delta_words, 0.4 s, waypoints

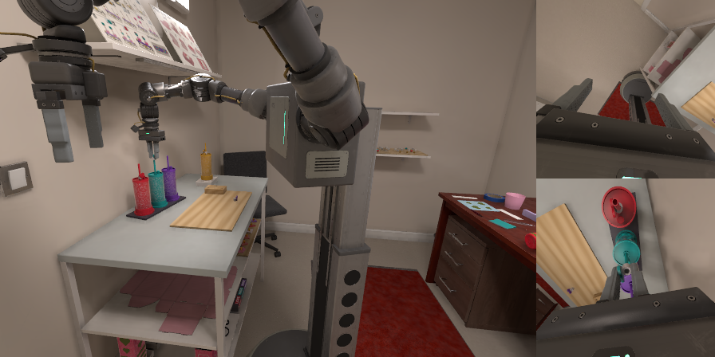R -533 267 1245, 0 100 0, -97 0 26, 19. L -300 80 430, 0 100 0, -22 0 98, 110. Base. Camera 1380, 1 28 96, 100 -2 0

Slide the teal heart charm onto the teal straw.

R down 5 near 1 tipaway 0 close 19 L right 1 up 1 B500500500
